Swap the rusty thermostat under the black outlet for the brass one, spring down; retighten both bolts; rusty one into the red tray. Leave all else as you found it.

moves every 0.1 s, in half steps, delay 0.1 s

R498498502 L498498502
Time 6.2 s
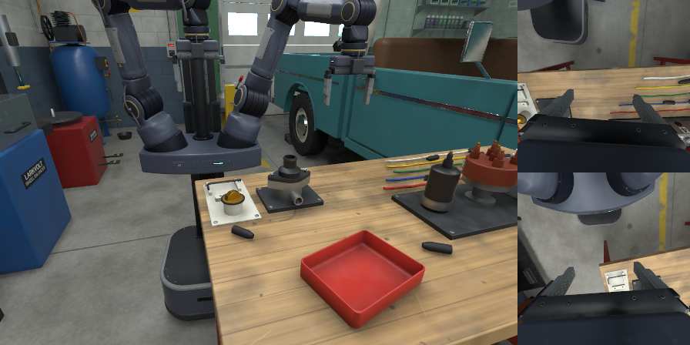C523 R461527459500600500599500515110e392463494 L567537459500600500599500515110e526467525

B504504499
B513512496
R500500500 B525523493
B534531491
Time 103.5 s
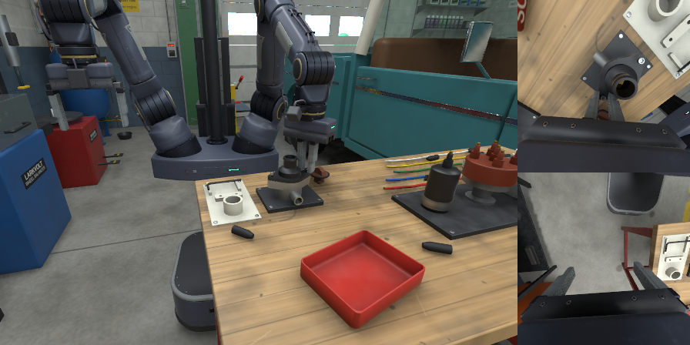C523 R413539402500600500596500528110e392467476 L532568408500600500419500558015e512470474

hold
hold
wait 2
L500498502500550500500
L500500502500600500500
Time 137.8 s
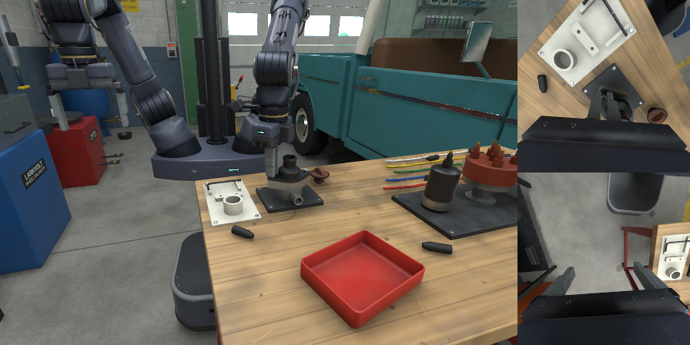C523 R413539402500600500596500528110e392467476 L511568402500600500557500582009e523473470

L500502502500628500500
L502502500500630500500
L500502500500628500500
L500502500500626500500
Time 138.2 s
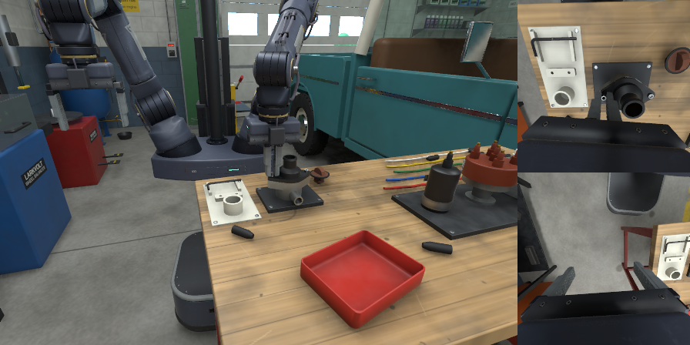C523 R413539402500600500596500528110e392467476 L511568402500600500600500507009e529474470

L500502500500628500500
L500502500500628500500
L500502500500630502500
L500502502500628502500
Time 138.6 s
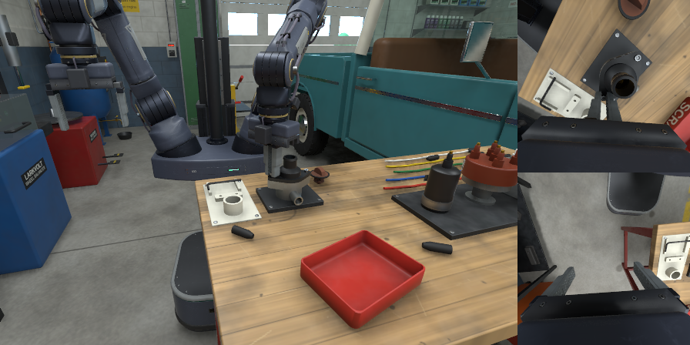C523 R413539402500600500596500528110e392467476 L511568402500600500568500426009e535476469

L500502502498628500500
L500502502498628500500
L500502502500620500510
L500502502500576500506
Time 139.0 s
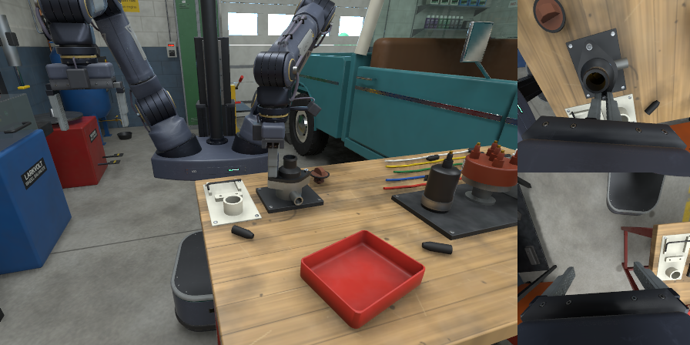C523 R413539402500600500596500528110e392467476 L511568402500600500484500401009e540479469

L500502502500530500500
L498500502
L500498502500492500500
L500492502500450500500
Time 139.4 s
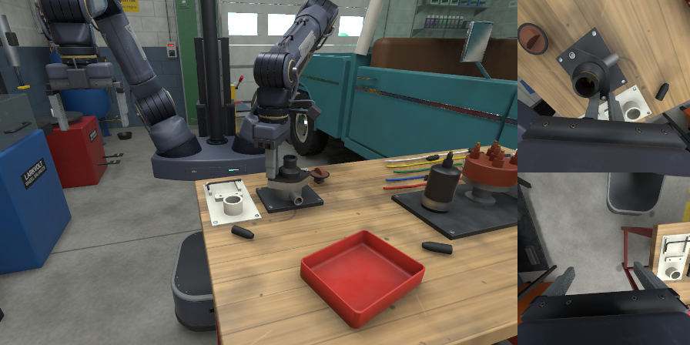C523 R413539402500600500596500528110e392467476 L511568402500600500463500407015e542480468

L500486502500404500500
L498484500500378500500
L496488500500374500500
L494492500500374500500
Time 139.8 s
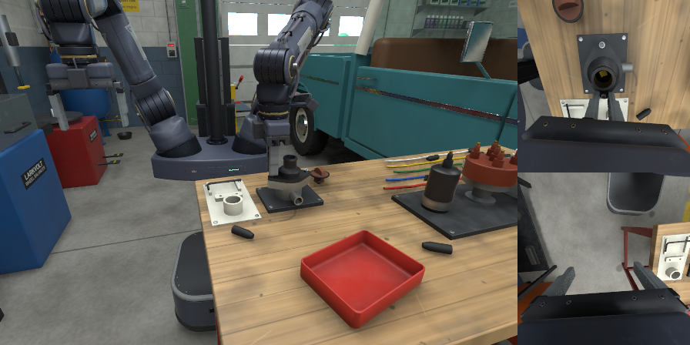C523 R413539402500600500596500528110e392467476 L511566402500600500527500404015e538478469

L494496500500374500500
L496498502500372500500
L498500502500370500500
L500498502500372500500
